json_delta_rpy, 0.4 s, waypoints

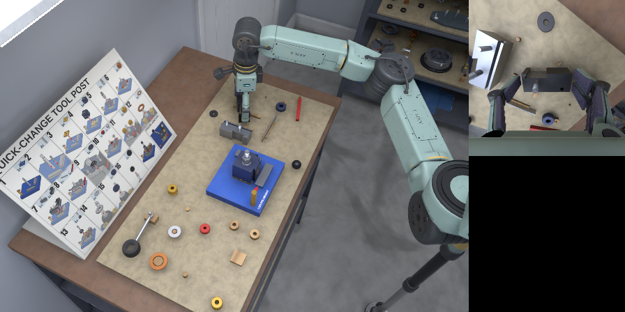R 789 -192 43, 1 0 -100, 55 -83 0, 92. Base. Camera 421 551 906, 28 -53 -80, -87 -48 1

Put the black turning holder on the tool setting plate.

{"arm": {"position": {"x": 0.4, "y": -0.6, "z": -0.2}, "rotation": {"roll": -0.4, "pitch": -0.2, "yaw": 0.0}, "grip": 0.59}}
